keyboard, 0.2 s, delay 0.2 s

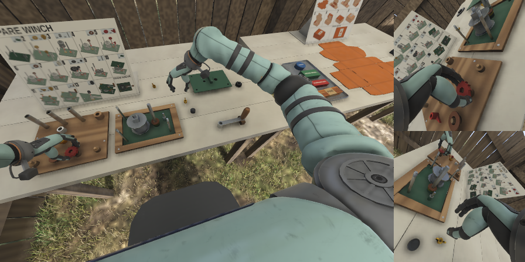R -57 383 419, 0 100 0, -100 0 6, 37, tips 12 14 104, 20 64 105, 5 64 105. L -428 454 170, 0 100 0, -15 0 -99, 34, tips 14 -15 104, 19 -61 105, 5 -62 105. Base. Camera 500, 3 87 50, 100 -4 0

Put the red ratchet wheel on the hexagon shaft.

L> d25 r37 w13 x15 thumb 0 -3 -1 index -1 1 0 middle 0 1 -1
